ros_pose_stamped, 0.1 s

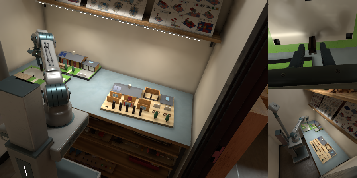R 527 503 79, 0 0 -100, -2 100 0, 33. Base. Camera -572 -520 854, 82 17 -55, 29 -94 15
pose: {position: {x: 0.5270, y: 0.5028, z: 0.0794}, orientation: {x: 0.010, y: -1.000, z: 0.001, w: 0.000}}
gripper: {position: 0.0326}
base: {forward: 0.0000, left: 0.0000, turn_left: 0.000}

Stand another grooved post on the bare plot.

pose: {position: {x: 0.5250, y: 0.4943, z: 0.1102}, orientation: {x: 0.010, y: -1.000, z: 0.001, w: 0.001}}
base: {forward: -0.0001, left: 0.0000, turn_left: 0.000}
